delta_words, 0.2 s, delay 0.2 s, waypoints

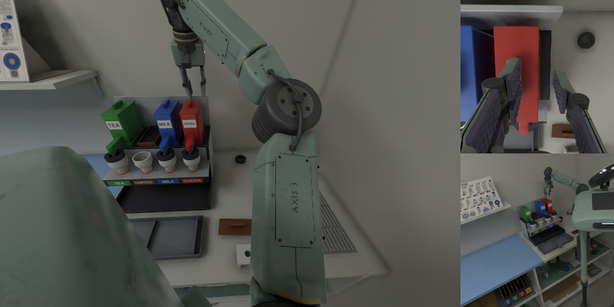R -117 155 550, -2 96 28, 100 0 5, 34. Base. Head 42 38. Camera 546, 0 62 79, 100 0 0

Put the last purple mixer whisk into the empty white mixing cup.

R right 96 down 46 away 34 tipaway 0 open 1 B500500500
